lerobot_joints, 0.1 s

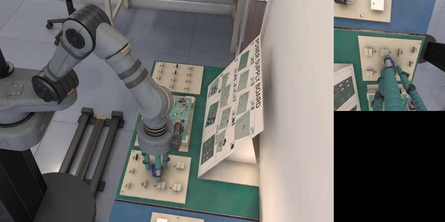R joints -12 32 27 113 -12 46 12, 532 -81 835, 0 0 -100, -69 -73 0, 45. Torso joints 670. Base. Camera 656 -700 1775, -10 67 -73, 99 15 0
{"j1.pos": -12.3, "j2.pos": 32.2, "j3.pos": 27.2, "j4.pos": 113.2, "j5.pos": -12.0, "j6.pos": 46.0, "j7.pos": 11.5, "grip.pos": 35, "t1.pos": 670.4, "forward.pos": 0.0, "left.pos": 0.0, "turn_left.pos": 0.0}

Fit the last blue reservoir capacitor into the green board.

{"j1.pos": -12.4, "j2.pos": 32.3, "j3.pos": 27.5, "j4.pos": 113.3, "j5.pos": -11.8, "j6.pos": 45.5, "j7.pos": 11.6, "grip.pos": 35, "t1.pos": 670.4, "forward.pos": 0.0, "left.pos": 0.0, "turn_left.pos": 0.0}
